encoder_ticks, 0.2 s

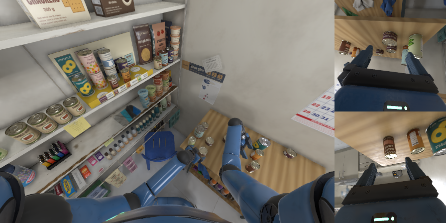R joints 24 22 73 -43 -108 102, 417 -526 151, -49 -49 -72, 70 -71 0, 81. L joints -50 6 87 3 -49 -4, 429 -209 108, 42 -56 -72, 80 60 0, 93. Torso joints 800. Base. Head 0 49. Camera 108 0 903, 66 0 -75, 0 -100 0
2323,2298,2877,1557,819,3211,81,1484,2118,3039,2085,1487,2000,93,800,0,0,2048,2048,2603

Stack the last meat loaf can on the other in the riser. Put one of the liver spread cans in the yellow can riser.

2326,2298,2877,1558,821,3209,81,1481,2120,3037,2081,1487,2003,93,800,0,0,2048,2049,2603
